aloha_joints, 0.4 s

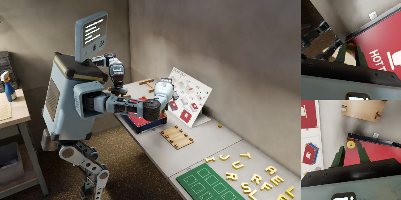R joints 109 52 -85 97 89 -93 -69, 516 -294 974, -1 0 -100, -91 -41 0, 35. L joints 111 12 -91 121 -91 89 154, 311 -9 961, 0 -1 -100, 71 -71 0, 25. Torso joints 444. Base. Camera -266 -1352 1842, 46 73 -51, 85 -53 1
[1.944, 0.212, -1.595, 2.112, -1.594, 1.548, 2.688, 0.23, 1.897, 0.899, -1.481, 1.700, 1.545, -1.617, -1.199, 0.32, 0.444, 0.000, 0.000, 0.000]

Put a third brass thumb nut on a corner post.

[1.923, 0.215, -1.617, 2.112, -1.626, 1.532, 2.685, 0.00, 1.897, 0.899, -1.481, 1.700, 1.545, -1.617, -1.199, 0.32, 0.444, 0.000, 0.000, 0.000]
